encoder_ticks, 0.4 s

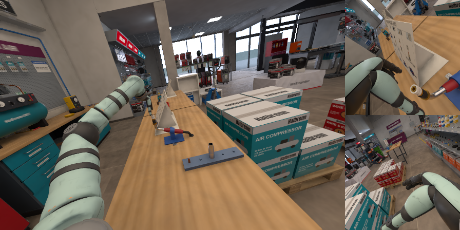R joints 21 105 59 144 -127 108 -62, 385 -243 340, 73 58 -37, 57 -81 -14, 81, tips 13 -10 103, 18 89 104, 3 90 105. L joints 93 103 -59 68 105 -96 70, 524 650 230, 5 -1 -100, -63 -78 -2, 59, tips 12 11 103, 13 -85 105, 5 -37 63. Torso joints 143. Base. Head 47 12. Camera 202 69 439, 59 72 -37, 71 -68 -19
2289,3238,2718,3687,600,3273,1346,81,13,-10,103,18,89,104,3,90,105,3104,3217,1380,2820,3240,953,2840,59,12,11,103,13,-85,105,5,-37,63,143,0,0,2048,2585,2182

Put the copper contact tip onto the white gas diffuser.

2289,3238,2719,3687,600,3274,1345,81,13,-10,103,18,89,104,3,90,105,3092,3269,1386,2940,3187,1003,2887,39,12,-5,104,13,-75,105,5,-37,63,143,0,0,2048,2585,2182
